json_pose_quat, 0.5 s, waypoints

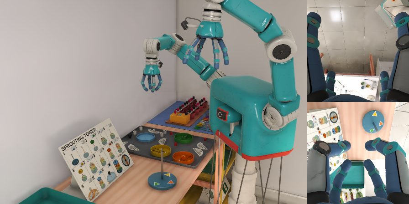R 426 -221 479, 2 -2 -100, 3 100 -2, 34, tips 0 -24 123, 24 0 123, 0 24 123, -24 0 123. L 395 334 716, 10 0 -100, 0 -100 0, 126, tips 0 73 123, 73 0 123, 0 -73 123, -73 0 123. Base. Camera 839 1264 916, -26 -91 -31, -96 28 -2
{"right": {"position": [0.426, -0.221, 0.479], "rotation": [0.009, 0.015, 1.000, -0.009], "gripper": 0.034, "thumb": [0.000, -0.024, 0.123], "index": [0.024, 0.000, 0.123], "middle": [0.000, 0.024, 0.123], "ring": [-0.024, 0.000, 0.123]}, "left": {"position": [0.395, 0.334, 0.716], "rotation": [0.001, -0.999, 0.000, -0.049], "gripper": 0.126, "thumb": [0.000, 0.073, 0.123], "index": [0.073, 0.000, 0.123], "middle": [0.000, -0.073, 0.123], "ring": [-0.073, 0.000, 0.123]}, "base": [0.000, 0.000, 0.000]}

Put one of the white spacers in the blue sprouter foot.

{"right": {"position": [0.370, -0.355, 0.349], "rotation": [0.004, 0.039, 0.999, -0.006]}}
